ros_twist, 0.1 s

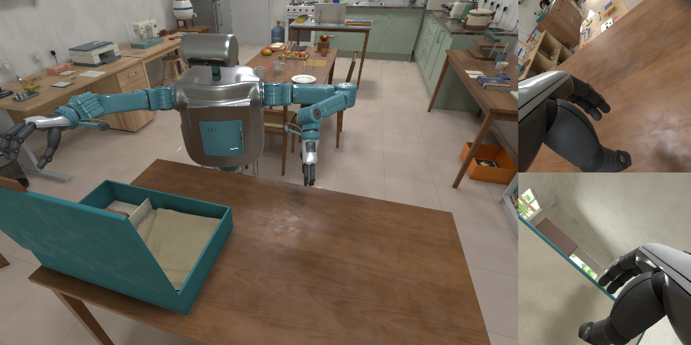R 722 -396 1227, 74 -27 -62, 58 -21 79, 54, tips 15 12 124, 21 81 126, 4 81 125. L 482 332 951, 0 -1 -100, -100 0 0, 57, tips 15 -11 124, 21 -83 125, 4 -83 125. Base. Camera 1298 148 1592, -80 1 -60, 3 100 -2

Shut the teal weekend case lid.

right_twist: {linear: {x: 0.092, y: -0.031, z: 0.030}, angular: {x: 0.00, y: 0.00, z: 0.00}}
right_gripper: {position: 0.054}
right_thumb: {thumb_x: 0.000, thumb_y: 0.000, thumb_z: 0.000}
right_index: {index_x: 0.000, index_y: 0.000, index_z: 0.000}
right_middle: {middle_x: 0.000, middle_y: 0.000, middle_z: 0.000}
left_twist: {linear: {x: 0.000, y: 0.000, z: 0.000}, angular: {x: 0.00, y: 0.00, z: 0.00}}
left_gripper: {position: 0.057}
left_thumb: {thumb_x: 0.000, thumb_y: 0.000, thumb_z: 0.000}
left_index: {index_x: 0.000, index_y: 0.000, index_z: 0.000}
left_middle: {middle_x: 0.000, middle_y: 0.000, middle_z: 0.000}
cmd_vel: {linear: {x: 0.000, y: 0.000}, angular: {z: 0.00}}
